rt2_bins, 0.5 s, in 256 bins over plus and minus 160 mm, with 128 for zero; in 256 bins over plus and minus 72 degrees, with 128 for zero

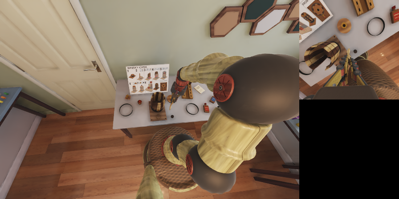R 362 -112 254, -4 4 -100, -67 -74 0, 6. Base. Camera 39 173 945, 48 -13 -87, -26 -97 0

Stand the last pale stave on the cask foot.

0 110 221 128 128 128 197 255 128 128 128
